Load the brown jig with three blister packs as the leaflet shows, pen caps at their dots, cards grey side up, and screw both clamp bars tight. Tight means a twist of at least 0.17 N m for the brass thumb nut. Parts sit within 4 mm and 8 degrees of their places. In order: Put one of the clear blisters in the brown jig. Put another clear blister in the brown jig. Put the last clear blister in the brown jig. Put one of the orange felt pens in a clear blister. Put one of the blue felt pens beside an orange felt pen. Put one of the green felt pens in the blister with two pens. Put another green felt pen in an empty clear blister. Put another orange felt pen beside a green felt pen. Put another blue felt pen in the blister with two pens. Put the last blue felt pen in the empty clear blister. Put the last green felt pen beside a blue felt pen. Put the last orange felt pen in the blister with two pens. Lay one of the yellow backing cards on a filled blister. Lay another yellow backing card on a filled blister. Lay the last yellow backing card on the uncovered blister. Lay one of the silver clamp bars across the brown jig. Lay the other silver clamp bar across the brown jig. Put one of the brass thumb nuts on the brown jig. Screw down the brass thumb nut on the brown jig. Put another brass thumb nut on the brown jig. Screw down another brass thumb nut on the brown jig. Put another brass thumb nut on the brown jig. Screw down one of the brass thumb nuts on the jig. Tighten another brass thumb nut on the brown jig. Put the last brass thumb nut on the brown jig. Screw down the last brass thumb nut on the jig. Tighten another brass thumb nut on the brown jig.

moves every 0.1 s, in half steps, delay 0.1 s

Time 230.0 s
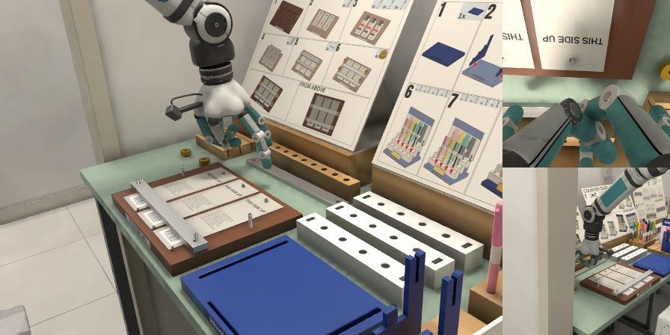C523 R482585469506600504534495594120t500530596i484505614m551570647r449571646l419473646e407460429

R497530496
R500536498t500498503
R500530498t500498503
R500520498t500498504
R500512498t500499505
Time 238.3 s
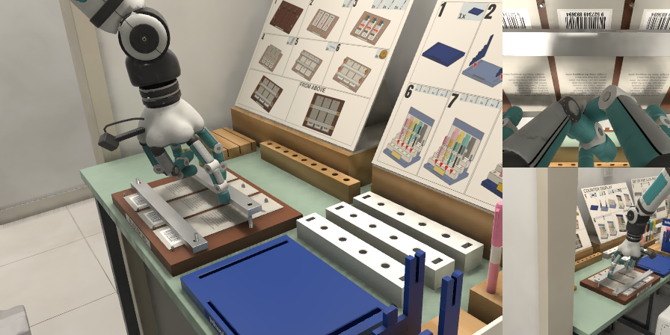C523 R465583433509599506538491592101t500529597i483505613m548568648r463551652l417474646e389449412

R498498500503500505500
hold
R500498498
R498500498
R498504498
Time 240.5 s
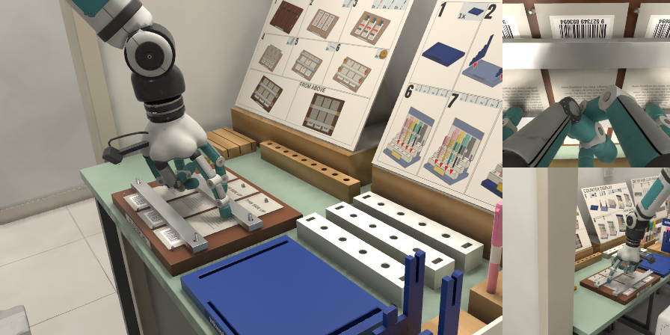C523 R465589433507600507539491592101t500529597i484505613m548568648r463551652l417474646e394451413

Rm505503498r494508500l502499502
Rm507505496r492511498l503499502
Rm509506495r490514497l505499503
Rm504503498r493509498l502500501
Rm499499501r499501500l500501500
Rm496497502r502497501l498501498
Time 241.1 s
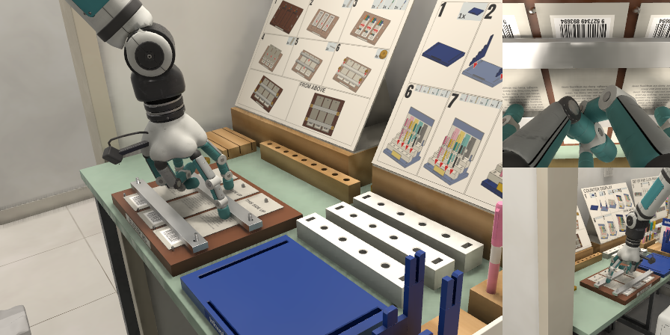C523 R465589433507600507539491592117t500529598i483505612m555573644r454563650l420473648e394451413

Rm496497502r503496501l497501498
Rr502497501l498501498
Rt500498504l499500500
Rt500498503
Rl500499501
Rt500498504l501499501
Rl501500501
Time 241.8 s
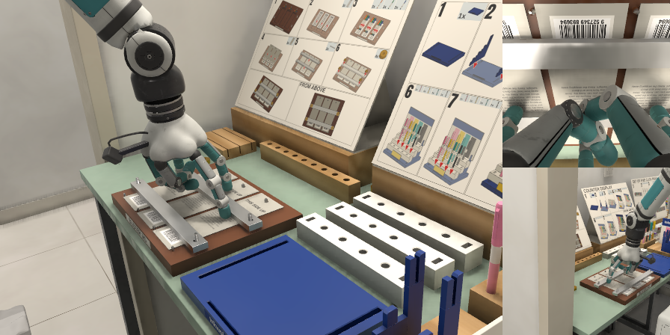C523 R465589433507600507539491592110t500529595i484505614m551569646r456559651l418474646e394451413

Rt500499505
Rl500501500
Rl500501499
hold
Rl500501498
Rl500500499
Rl499500500
hold
hold
Rl500500501
hold
Rl501499501
Rl501500501
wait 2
Rl500501499
Rl499500498
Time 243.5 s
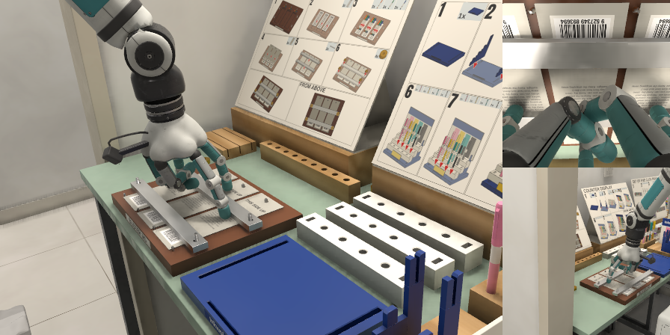C523 R465589433507600507539491592110t500529598i483505612m551569646r456559651l418473647e394451413

Rl497500497
Rl499500499
hold
Rl501500502
R498496498
R498480498l501500501
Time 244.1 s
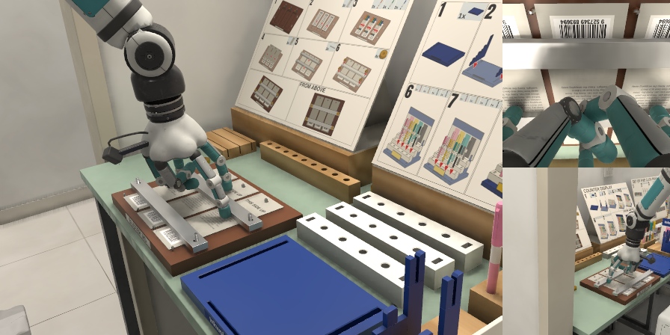C523 R465589433507600507539491592110t500529597i483505613m551569646r456559651l418473646e394451413

R500460498r500500499
R500450500r499502498
R498454498r497505497
R500472498r498504497
hold
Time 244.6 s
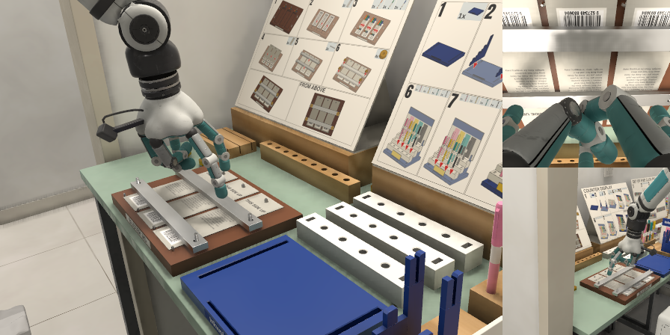C523 R465579433507599507538491592112t500530597i484505613m551569646r455562649l419473647e388448412

R500498500r500500498
Rr501499499
hold
hold
Rt500489525i506499509m494492502r510486502l509503502
Rt500486529i509498512m490486504l516506504
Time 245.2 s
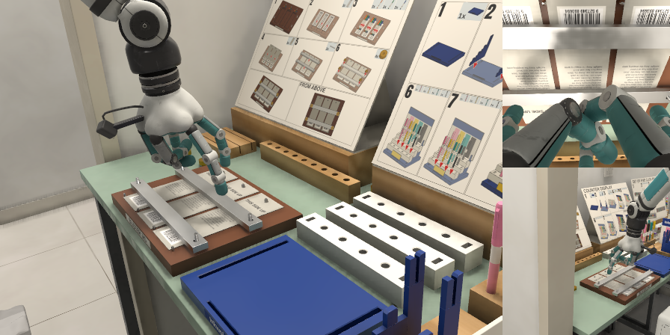C523 R465578433507600507539491592112t500530596i484505613m551569646r455562647l419473647e387448412

Rt500486524i510498512m490486504r509487502l516506504
Rt500485518i512500511m490486502r508489501l516505502
Rt500484516i513500510m490486501r508489500l517505501
Rt500484514i514500509m490486500r508489500l517505500
Rt500488507i514498508m490486499r507490500l516505499
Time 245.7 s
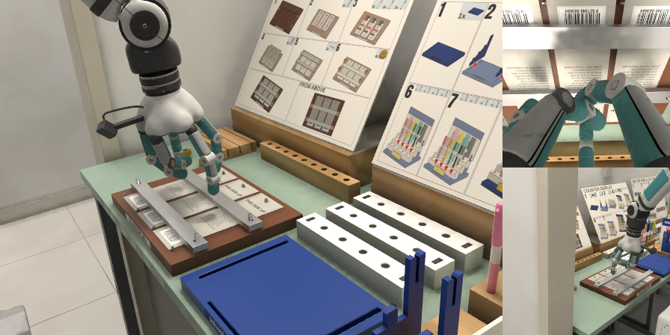C523 R465579433507600507539491592072t500515624i502497636m537550650r469543649l440481651e387448412

Rt500489505i515497508m490488499r507491500l516505499
Rt500489504m491489499r507491499l514505498
Rt500489504m493490499r507491499l513504498
Rt500489504i503499501m493490499r507491499l512504498
Rt500490503m493490498r506491498l511504498
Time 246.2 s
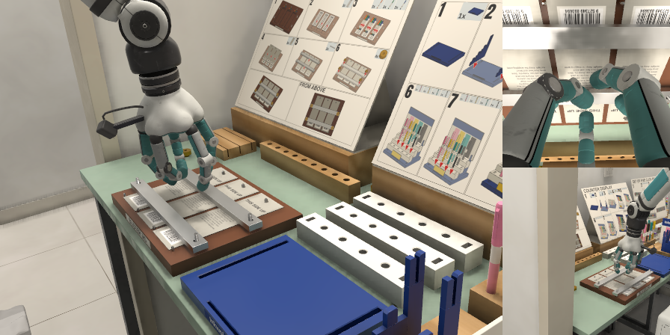C523 R465579433507600507539491592037t500496634i520493646m523533649r479529649l463488649e387448412

R497498505500498500500m493491498r506491498l510503498
R492498542498488502500m494491498l509503498
R487498584496478503500t500497502l506502499
R483500606495472503500t500493507
R481500608496472503500t500491509
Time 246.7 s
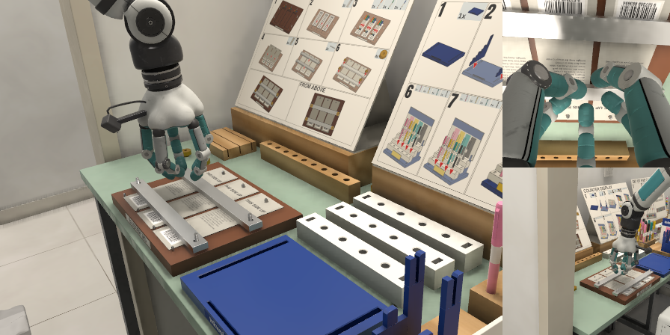C523 R464578442505600506531493595024t500486638i521493647m514519647r487518647l477493647e388449414

R483498608496472503500
R483498608497472505500
R483498608497472505500
R481498606496470503500
R481498604496470503500
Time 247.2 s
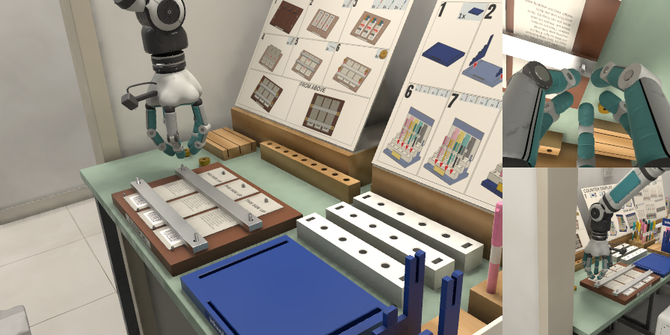C523 R459579472501600502505498600029t500477647i521493647m514518647r487518647l479493647e393452426

R483498604498472502500
R483500606500472500500
R484504599500474500500
R487518568500484500500
R495530536502494500500
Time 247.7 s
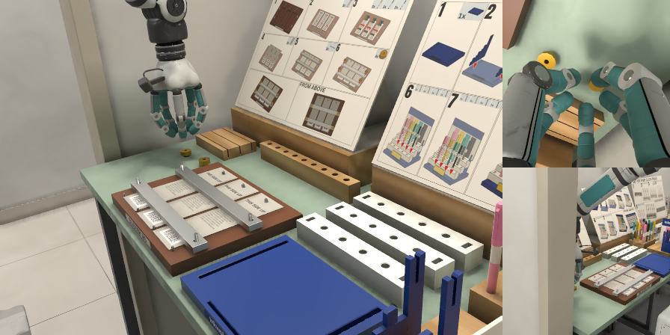C523 R455579498500600499481501598029t500477647i521493647m514518647r487518647l479493647e396459441

R498522511
hold
hold
hold
R500520498
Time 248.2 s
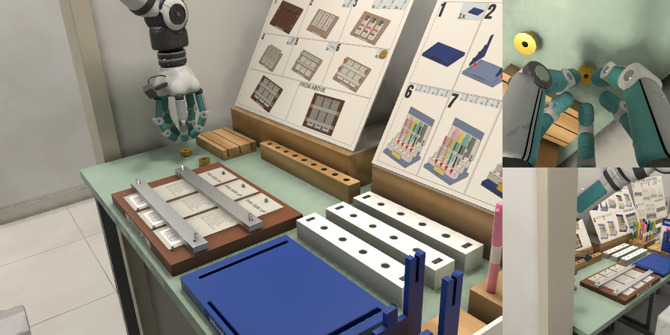C523 R454583505500600499476501597029t500477647i521493647m514518647r487518647l479493647e398462445

R500538498
R500540498
R499530496
R499522496
R499514496
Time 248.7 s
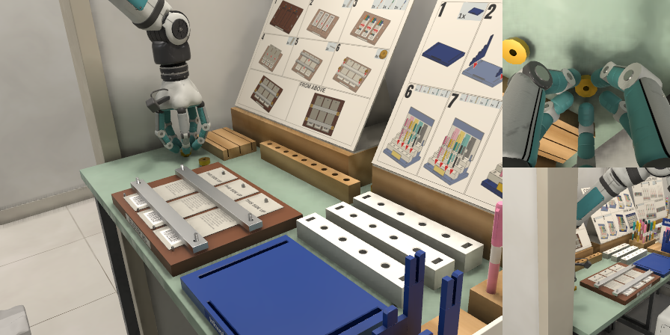C523 R454591505500600499476501597029t500477647i521493647m514518647r487518647l479493647e401465447

R500508498
hold
hold
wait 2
Rt500503500i499501500m499499500r501499500l502501500
Rt500506500i495502500m497496500r503496500l505502500
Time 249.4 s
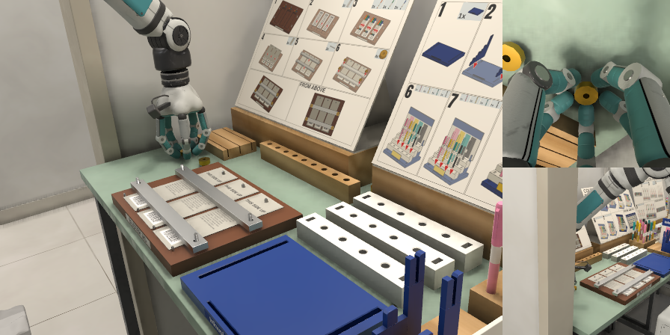C523 R454594505500600499476501597029t500477647i521493647m514518647r487518647l479493647e401466448

hold
Rt500506500i495502500m497496500r503496500l505501500
Rt500501500i499500500m499500500l501500500
Rt500504497i495501497m496496497r503496497l506502497
R500500498t500508495i490503494m493492494r506492494l510503494
